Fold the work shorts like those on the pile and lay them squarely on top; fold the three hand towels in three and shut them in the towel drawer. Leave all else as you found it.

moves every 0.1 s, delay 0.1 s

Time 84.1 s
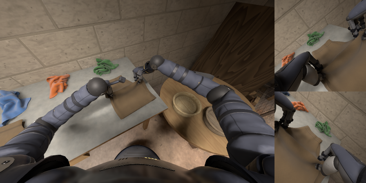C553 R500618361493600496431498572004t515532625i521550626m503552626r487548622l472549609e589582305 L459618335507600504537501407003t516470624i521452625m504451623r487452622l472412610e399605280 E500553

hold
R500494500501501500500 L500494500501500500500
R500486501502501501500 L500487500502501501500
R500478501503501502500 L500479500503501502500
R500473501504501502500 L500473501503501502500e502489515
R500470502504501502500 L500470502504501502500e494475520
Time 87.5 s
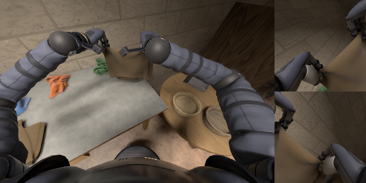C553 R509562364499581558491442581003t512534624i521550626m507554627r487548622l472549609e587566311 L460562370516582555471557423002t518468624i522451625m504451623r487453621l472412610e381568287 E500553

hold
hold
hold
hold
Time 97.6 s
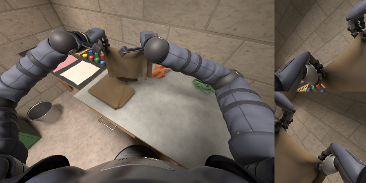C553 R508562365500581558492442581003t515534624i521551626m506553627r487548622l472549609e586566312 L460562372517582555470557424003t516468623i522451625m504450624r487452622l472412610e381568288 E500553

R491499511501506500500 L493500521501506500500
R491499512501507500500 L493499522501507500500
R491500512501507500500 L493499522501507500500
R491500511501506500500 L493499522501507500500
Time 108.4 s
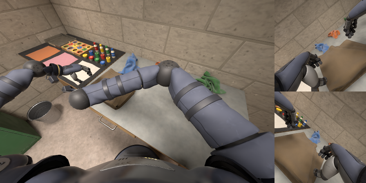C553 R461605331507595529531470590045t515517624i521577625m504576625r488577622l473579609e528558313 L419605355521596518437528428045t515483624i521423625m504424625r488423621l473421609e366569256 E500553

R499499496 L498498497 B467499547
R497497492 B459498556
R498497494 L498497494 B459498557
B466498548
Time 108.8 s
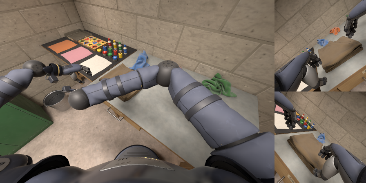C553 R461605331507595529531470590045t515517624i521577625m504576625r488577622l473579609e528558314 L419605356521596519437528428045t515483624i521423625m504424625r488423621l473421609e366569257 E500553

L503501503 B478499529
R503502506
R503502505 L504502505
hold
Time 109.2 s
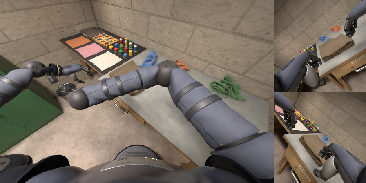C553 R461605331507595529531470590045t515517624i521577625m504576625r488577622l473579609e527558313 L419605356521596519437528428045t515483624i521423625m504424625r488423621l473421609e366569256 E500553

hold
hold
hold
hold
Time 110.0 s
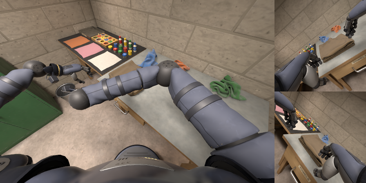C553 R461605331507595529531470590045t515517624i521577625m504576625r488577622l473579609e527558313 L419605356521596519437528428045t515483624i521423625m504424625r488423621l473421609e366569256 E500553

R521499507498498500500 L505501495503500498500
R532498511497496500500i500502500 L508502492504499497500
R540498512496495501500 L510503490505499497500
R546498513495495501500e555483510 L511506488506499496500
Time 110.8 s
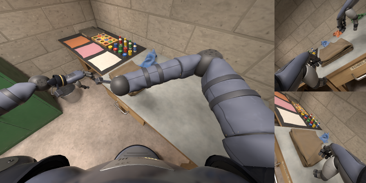C553 R492605339503598519519481596050t515514624i521579625m504579626r488580622l473582609e561551318 L427610348530590532442544431045t515483624i521423625m504424625r488423621l473421609e363565248 E500553

R551499508495494500500e561493485 L514516485506499495500
R549500507495495500500e560497481 L513517485506499496500
R548500505494495500500e556505477 L513517485506499496500
R548499504495494500500e556503472 L512517485506499495500
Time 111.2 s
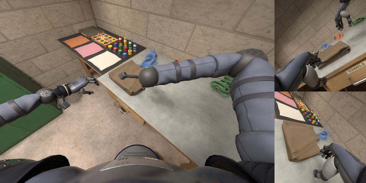C553 R516604342501599511510489599050t515514624i521579625m504579626r488580622l473582609e593549310 L433617341535584542447555436045t515483624i521423625m504424625r488423621l473421609e363567242 E500553

R550501503497494500500e554501467 L512521484506500495500
R550501501497494500500e552500462 L512525482506500495500
R550501500497493500500e548499458 L511527482506500495500
R550503499498493500500e543501455 L512531481506500495500
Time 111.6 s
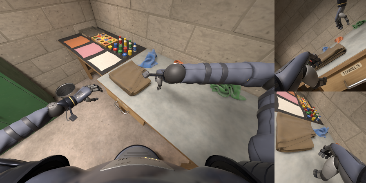C553 R534604342500600506501494600050t515514624i521579625m504579626r488580622l473582609e610549299 L438625335541577549451563440045t515483624i521423625m504424625r488423621l473421609e367581233 E500553

R551503498498494500500e540501452 L512533481506500496500
R551504495497494500500e535503450 L512537480506501496500e545550466
R551503495498494500500e530502449 L512538480506501495500e550544469
R549505494498494500500e524502452 L512540481506501495500e549537474
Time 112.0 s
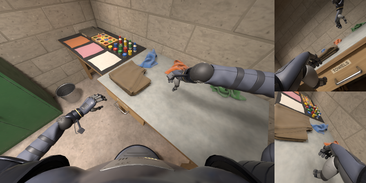C553 R556606341500600503492497600050t515514624i521579625m504579626r488580622l473582609e627550278 L443640327546570555455572447045t515483624i521423625m504424625r488423621l473421609e383605218 E500553

R545505494498494500500 L511537482505500495500e545529481
R536503494498495500500 L509531485504500496500e535520487
R526502495499497499500 L507524489503500498500e525513492
R514501498499498499500 L504513494
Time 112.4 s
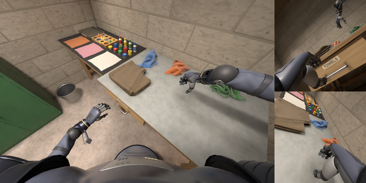C553 R574608338500600501483499599050t515514624i521579625m504579626r488580622l473582609e636551257 L448655320550562560460579453045t515483624i521423625m504424625r488423621l473421609e404619208 E500553

L501505498
R500500500500500500500
hold
L500499500500500499500
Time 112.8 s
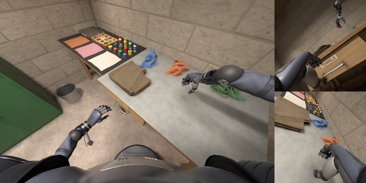C553 R576608338500600500483500598050t515514624i521579625m504579626r488580622l473582609e637551256 L448656319550562560460579453045t515483624i521423625m504424625r488423621l473421609e405619207 E500553

Lt512494501i500491500m500497501r500499500
Lt538475495i501477498m500485502r499490501l499498499
Lt551454480i503453487m500449496r498468499l495486497
Lt538439463i505447475m500434481r496449488l492476492
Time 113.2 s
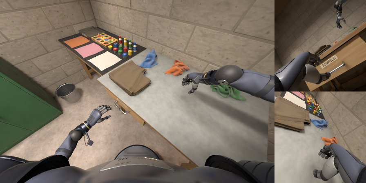C553 R576608338500600500483500598050t515514624i521579625m504579626r488580622l473582609e637551256 L448656319551561560461579453045t543469623i522406624m504412628r487416622l472419609e406619208 E500553

Lt503437456i504463477m500448475r496449477l490467483
Lt488458469r497468480l493474482
Lt487482488i501494494m500492492r499489491l496485487
Lt494496498i500504503m501500500
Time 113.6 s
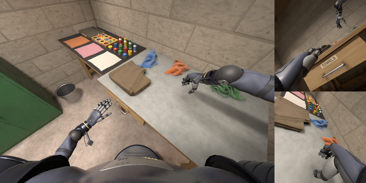C553 R576608338500600500483500598050t515514624i521579625m504579626r488580622l473582609e637551256 L448656319551561560461579453030t562400576i527359600m504350604r483359601l461383591e406619208 E500553

Lt500501501i498526513m500517512r501507506l500501501
Lt502503503i497548511m500542516r502530513l503516509
Lt503505504i497548499m500550507r503550508l505534509
Lt504505503i499530494m501542497r503546498l506540502
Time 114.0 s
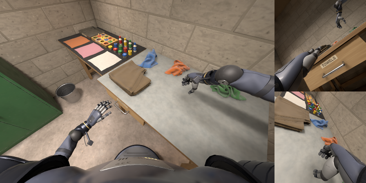C553 R576608338500600500483500598050t515514624i521579625m504579626r488580622l473582609e637551256 L448656319551561560461579453000t561400578i524398612m504381619r484381613l463392596e406619208 E500553

Lm500523495r502529491l504530494
Li500505498m500510497l502516494
Lm500505497r500505498
Lm500503497l499504503
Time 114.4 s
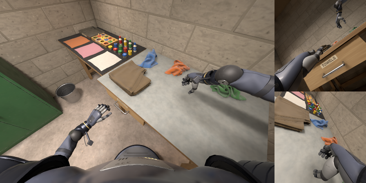C553 R576608338500600500483500598050t515514624i521579625m504579626r488580622l473582609e637551256 L448656319551561560461579453000t564404580i523419605m505413613r487421606l468430592e406619208 E500553

Ll501504503
Ll503504502
Ll503504502
Ll502504502
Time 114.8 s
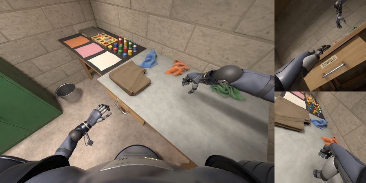C553 R576608338500600500483500598050t515514624i521579625m504579626r488580622l473582609e637551256 L448656319551561560461579453000t564405580i523420605m505416611r487422606l470434595e406619208 E500553

Ll501504502
Ll500504502
Ll500502502
Ll500500502
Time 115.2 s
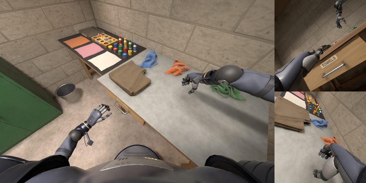C553 R576608338500600500483500598050t515514624i521579625m504579626r488580622l473582609e637551256 L448656319551561560461579453000t564405580i523420605m505416611r487422606l471439598e406619208 E500553

Ll500498502
Ll500497502
Ll500497502
Ll500498502
Ll500498502
L504504502501501500500l500498502
L508508504l500497502
L513512506502501499500l499497502
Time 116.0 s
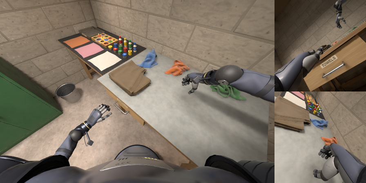C553 R576608338500600500483500598050t515514624i521579625m504579626r488580622l473582609e637551256 L449656320551561560460579454000t564405580i523420605m505416611r487422606l471434603e406620208 E500553

L517514507502501498500l499497502
L519516510503501497500l499497502
L520517512503502497500l500496501
L519519514503502497500l500496501
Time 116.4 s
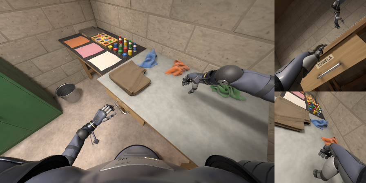C553 R576608338500600500483500598050t515514624i521579625m504579626r488580622l473582609e637551256 L456663324554557562462582458000t564405580i523420605m505416611r487422606l470429606e416627215 E500553

L518519515503502498500l500496501
L516517515503501498500l500497501e515509524
L514515515502500498500l500497501
L511512513501500498500l500497501
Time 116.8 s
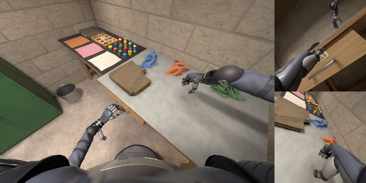C553 R576608338500600500483500598050t515514624i521579625m504579626r488580622l473582609e637551256 L464671330558552563465586462000t564405580i523420605m505416611r487422606l471424607e423631225 E500553

L509509510501500499500l499497501
L505505505l499496501
Ll499496500
Ll500495500
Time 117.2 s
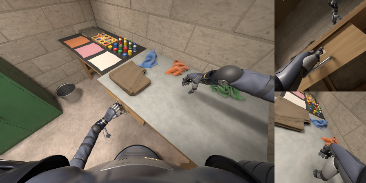C553 R576608338500600500483500598050t515514624i521579625m504579626r488580622l473582609e637551256 L467674334559550564466587463000t564405580i523420605m505416611r487422606l470420609e426632229 E500553

Ll500496500
Ll500496500
L500502500l499496500
L500505500l499496499
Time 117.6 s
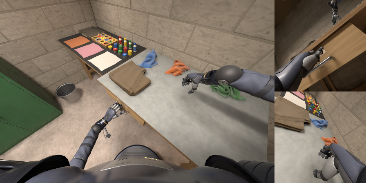C553 R576608338500600500483500598050t515514624i521579625m504579626r488580622l473582609e637551256 L467674334558550564466586463000t564405580i523420605m505416611r487422606l469413609e426632229 E500553

L500506500l499495499
L500506500
L500505500l500497499
L500505500l500496499
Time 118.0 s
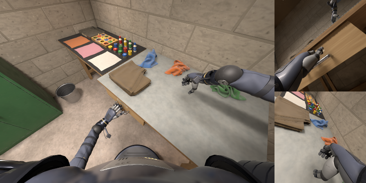C553 R576608338500600500483500598050t515514624i521579625m504579626r488580622l473582609e637551256 L467677334558550564466587463000t564405580i523420605m505416611r487422606l469408607e427633230 E500553

L500506500
L500506500l499497499
L499506500l499497499
L499506499
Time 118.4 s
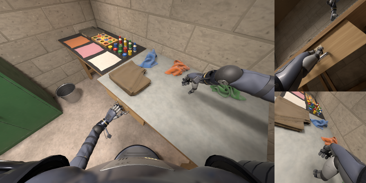C553 R576608338500600500483500598050t515514624i521579625m504579626r488580622l473582609e637551256 L467679334558550564466586463000t564405580i523419605m505416611r487421606l468403606e428633231 E500553

L499506499
L500506500
L500505500l500499500
L500504499l500501501
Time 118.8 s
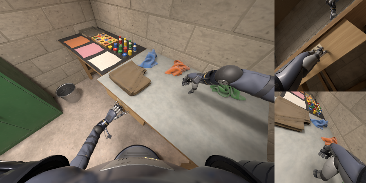C553 R576608338500600500483500598050t515514624i521579625m504579626r488580622l473582609e636551256 L467681334558550564466587464000t564405580i523419605m505416611r487422606l468399604e429633233 E500553

L500499500l500504502
Ll501507504
Ll501509504
Ll501508503
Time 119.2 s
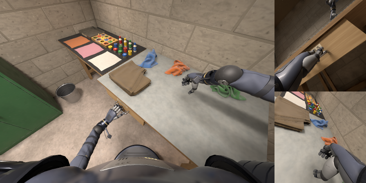C553 R576608338500600500483500598050t515514624i521579625m504579626r488580622l473582609e637551256 L467681334558550564466586463000t564405580i523420605m505416611r487422606l468403606e429633233 E500553

Ll500506502
Ll500503501
L499502498l500504502
L497502497l500505502
L496502495l500505502
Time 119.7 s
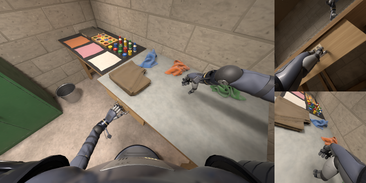C553 R576608338500600500483500598050t515514624i521579625m504579626r488580622l473582609e636551256 L467680334558550564465586464000t564405580i523419605m505416611r487422606l468404606e429633233 E500553

L495502494499499499500l500502501
L494502493l500502501
L493502492l500501501
L492502491l500502501
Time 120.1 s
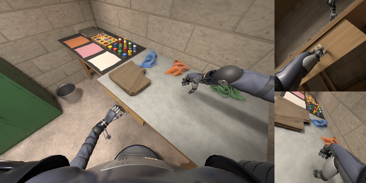C553 R576608338500600500483500598050t515514624i521579625m504579626r488580622l473582609e636551256 L466680332558551564465586463000t564405580i523419606m505416611r487421606l468402606e428633231 E500553

L493502492500499498500l500501500
L493502492l501500500
L493501492
L494501493l500501500
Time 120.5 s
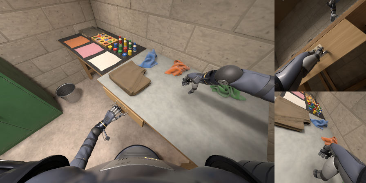C553 R576608338500600500483500598050t515514624i521579625m504579626r488580622l473582609e636551256 L464680330558551564466586463000t564405580i523418606m505416611r487421606l468401605e427633229 E500553

L496501495l499501501
Ll498502501
Ll498502501
L497501497l498503501
L495501495l499503502
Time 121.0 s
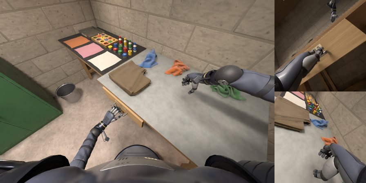C553 R576608338500600500483500598050t515514624i521579625m504579626r488580622l473582609e636551256 L464680329558551564466586463000t564405580i523418606m505416611r487420606l467401605e427633228 E500553

L492501492l500503502
L488501487l502505502
L483501482l503506502
L480501478l504504502
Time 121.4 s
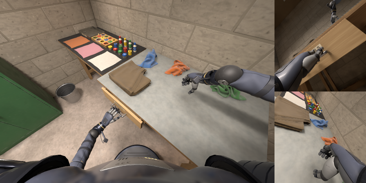C553 R576608338500600500483500598050t515514624i521579625m504579626r488580622l473582609e636551256 L461680327558551564466586463000t564405580i523418606m505416611r487420607l468403606e426632227 E500553

L478501476500500498500l503505502
L478501475
L478501475l499505502
L478502475l497505502e498496485
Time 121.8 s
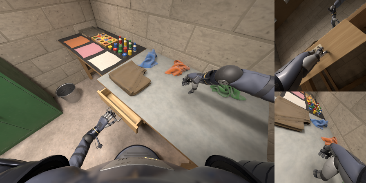C553 R576608338500600500483500598050t515514624i521579625m504579626r488580622l473582609e636551256 L452680317558551564466586463000t564405580i523418606m505416611r487420607l470403606e422630219 E500553

L477502475l496505502
L477502475l496505502
L477502475
L477502475l499505502
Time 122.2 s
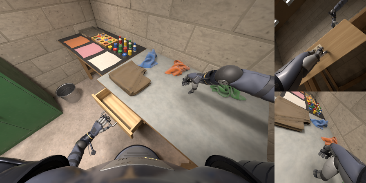C553 R576608338500600500483500598050t515514624i521579625m504579626r488580622l473582609e636551256 L445680309558551564466586463000t564405580i523418606m505416611r487420607l467404606e421628214 E500553

L477502475l501505502
L477502475l503505502
L478502477500500498500l504505502
L481502479l504504502e501498494
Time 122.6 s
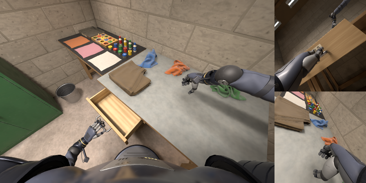C553 R576608338500600500483500598050t515514624i521579625m504579626r488580622l473582609e636551256 L435680299558550564466586463000t564405580i523418606m505416611r487420607l469402606e417625209 E500553

L485502483l503504501
L490502488l500503501
L494502492l497502501
Ll495501501
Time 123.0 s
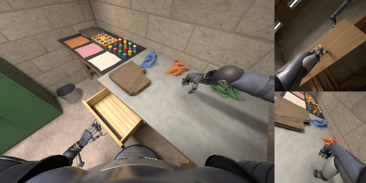C553 R576608338500600500483500598050t515514624i521579625m504579626r488580622l473582609e636551256 L432680295558550564466587463000t564405580i523418606m505416611r487421607l470402605e417625207 E500553

Ll495501500
Ll495501500
L497501497l498501500
L495501495i500503499l502504502
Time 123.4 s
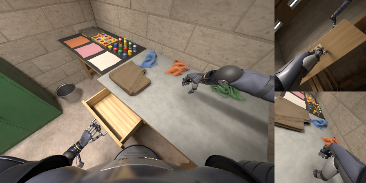C553 R576608338500600500483500598050t515514624i521579625m504579626r488580622l473582609e636551256 L432681295558550564466586463000t564405580i523417606m505416611r487420607l464402605e418625207 E500553

L494501493l506504502
L493501493l507504502
L494501493
L494501492
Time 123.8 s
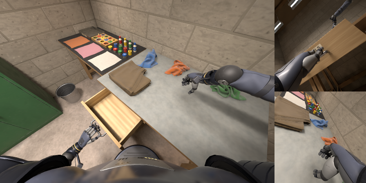C553 R576608338500600500483500598050t515514624i521579625m504579626r488580622l473582609e636551256 L430681293558550564466587463000t564405580i524418606m505416611r487420607l470401605e417624206 E500553

L494501492l502505502
L494502492500499498500l499505502
L494502492l497505502
L494502492l494505503
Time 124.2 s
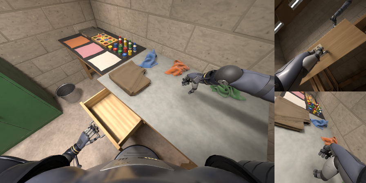C553 R576608338500600500483500598050t515514624i521579625m504579626r488580622l473582609e636551256 L428681291558550564467587463000t564405580i523418606m505416611r487420607l469403606e417624206 E500553

L493501492l494506503
L493501492l495506502
L493502492l497505502
L493502493l501504502
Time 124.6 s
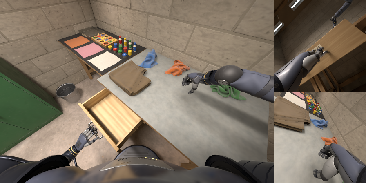C553 R576608338500600500483500598050t515514624i521579625m504579626r488580622l473582609e636551256 L427680289558550564466587463000t564405580i523418606m505416611r486421607l465403606e416623205 E500553

L493502493l504504502
L493502493l506505502
L494502492l505505502
L494502492l503504502
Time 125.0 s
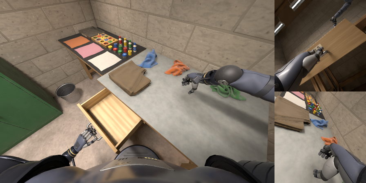C553 R576608338500600500483500598050t515514624i521579625m504579626r488580622l473582609e636551256 L425680288558550564466587463000t564405580i523418606m505416611r487421607l469402605e415623205 E500553

L494502492
L494502492l500504502
L493502492l498503502
L493502492l496503502
